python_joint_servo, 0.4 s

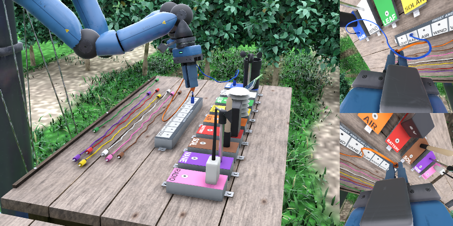R joints -20 38 75 -11 -104 -39, 654 -50 195, 21 -13 -97, 80 -55 25, 12. L joints -5 18 107 -19 -109 -39, 567 244 192, 26 29 -92, -51 -76 -39, 12. Torso joints 736. Base. Camera 971 -1377 582, -27 90 -34, 96 29 1
right.servo_j([-0.354, 0.672, 1.308, -0.201, -1.814, -0.684])
right.gripper.move(0.012)
left.servo_j([-0.087, 0.314, 1.866, -0.340, -1.907, -0.674])
left.gripper.move(0.012)
torso.move(0.736)
base.move(0.000, 0.000, 0.000)

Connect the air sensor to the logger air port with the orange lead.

right.servo_j([-0.375, 0.713, 1.184, -0.054, -1.589, -0.476])
right.gripper.move(0.000)
left.servo_j([-0.118, 0.271, 1.886, -0.219, -1.789, -0.356])
left.gripper.move(0.000)
